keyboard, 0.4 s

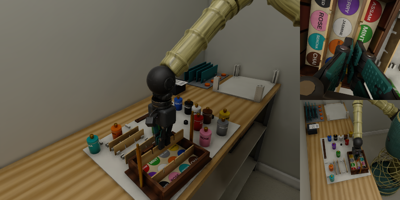R 20 418 507, -1 100 -1, -66 0 75, 3. Base. Camera 1390, -3 44 90, 100 6 0

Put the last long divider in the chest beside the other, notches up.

> f10 x3
